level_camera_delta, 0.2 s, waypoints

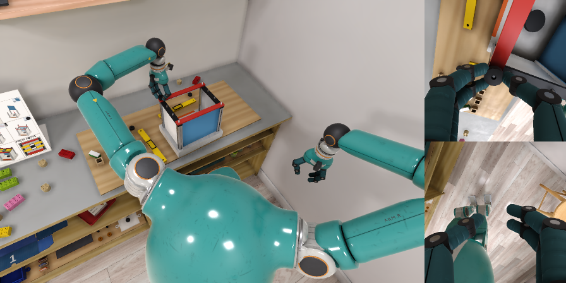R 399 738 433, 0 100 3, 93 1 -38, 31, tips 0 -25 145, 12 23 147, -12 23 147. L -170 740 805, 0 100 0, 79 0 -62, 16, tips 0 17 145, 12 -16 147, -12 -16 146. Base. Camera 1001, 6 79 61, 100 -8 0

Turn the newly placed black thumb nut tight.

R500500500500500500499t500501500i500499500m500499499 L499500500500556500485t500488495i500511496m500510496
